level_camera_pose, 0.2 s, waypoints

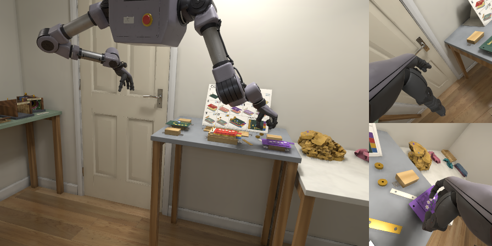R 442 307 1207, 1 100 -1, 100 0 8, 21, tips 15 22 109, 23 71 110, 5 44 74, -11 40 66, -27 38 60. L -350 184 1509, 0 100 0, -42 0 -91, 96, tips 15 12 123, 26 -105 124, 5 -106 125, -16 -106 122, -40 -102 103. Base. Camera 400, 2 24 97, 100 -7 0
R611577552501600499600500508021t500500500i500500500m500500500r500500500l500500500 L413546627500600500458500409096t500500500i500500500m500500500r500500500l500500500 B500500500

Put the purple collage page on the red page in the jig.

R618578551500600499595500533021r500500499 L412546627500600500458500409096 B500501500
